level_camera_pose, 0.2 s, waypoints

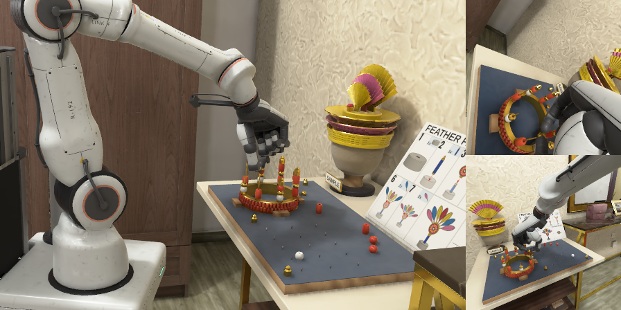R 99 394 1268, 22 97 -10, 40 0 92, 0, tips 25 50 155, 26 81 157, 9 62 95, -14 59 85, -30 57 77. Camera 527, 2 27 96, 100 -6 0
R525598567522597490540500592000t500500500i500500500m500500500r500500500l500500500

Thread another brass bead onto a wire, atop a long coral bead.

R525600567522597490540500591000t500504498i500497498r500500499
